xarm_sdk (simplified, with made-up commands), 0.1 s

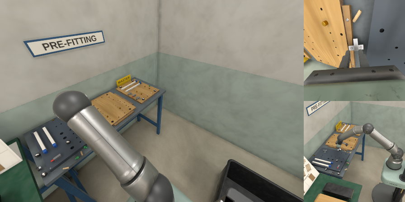R 715 -83 39, 33 -32 -89, -4 94 -35, 23. Base. Camera -14 84 673, 49 -60 -63, -78 -63 0
arm.set_servo_cartesian([715.3, -82.6, 39.1, -158.4, 17.2, -171.1])
arm.set_gripper_position(181)
base.move(0.0, 0.0, 0.0)

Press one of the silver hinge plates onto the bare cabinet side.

arm.set_servo_cartesian([716.2, -83.2, 34.1, -157.9, 16.3, -171.5])
